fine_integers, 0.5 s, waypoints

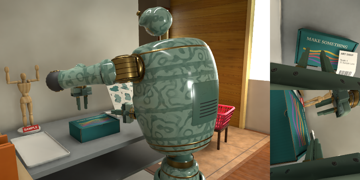R 437 77 850, 91 42 -6, 6 0 100, 0. L 543 220 882, 0 -1 -100, -2 -100 1, 30. Base. Camera -623 766 1209, 77 -62 -18, -63 -78 -2
43654,7668,84951,10329,15626,15064,20,54331,22005,88223,31332,-365,79,3035,0,0,0

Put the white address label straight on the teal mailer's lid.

44760,15858,84409,10868,15134,14530,0,54284,21979,88195,31328,-381,114,3035,-2,49,1
